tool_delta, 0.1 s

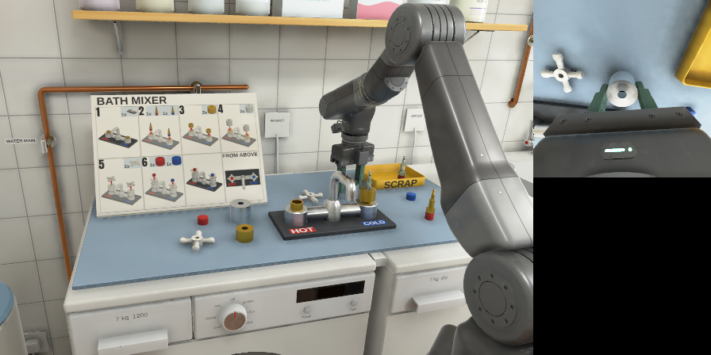R 240 432 1078, 0 100 0, 88 0 48, 49. Base. Camera 471, 1 36 93, 100 -3 0

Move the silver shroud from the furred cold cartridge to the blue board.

R500500501500500500520 B500500500
